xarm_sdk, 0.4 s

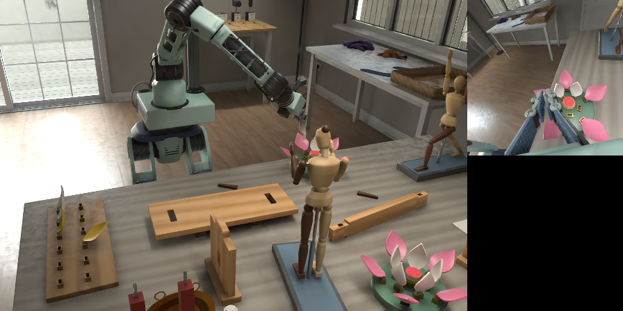R 344 415 204, -41 64 -64, 86 51 -5, 5. Base. Camera 1578 -352 790, -82 33 -46, 37 93 2
arm.set_servo_cartesian([344.1, 414.8, 204.2, -175.7, -49.8, 117.2])
arm.set_gripper_position(33)
base.move(0.0, 0.0, 0.0)

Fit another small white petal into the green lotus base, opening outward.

arm.set_servo_cartesian([337.4, 429.7, 145.9, -176.1, -50.2, 119.5])
arm.set_gripper_position(0)
base.move(0.0, -0.1, 0.0)
